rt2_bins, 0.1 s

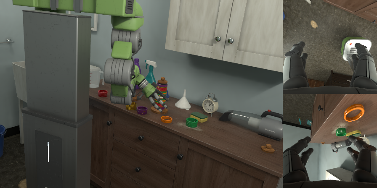R 419 -298 137, 20 -74 -64, 97 26 0, 100, tips 18 -58 147, 18 58 147, -18 58 147, -18 -58 147. L 365 479 58, 0 0 -100, 0 -100 0, 126, tips 18 74 147, 18 -74 147, -18 -74 147, -18 74 147. Base. Camera -929 -675 646, 89 34 -31, 38 -92 9

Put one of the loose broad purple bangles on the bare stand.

0 128 128 128 128 128 128 53 128 128 128 128 128 128 128 128 128 128 128 128 128 128 128 128 128 128 0 128 128 128 128 128 128 128 128 128 128 128 128 134 148 128
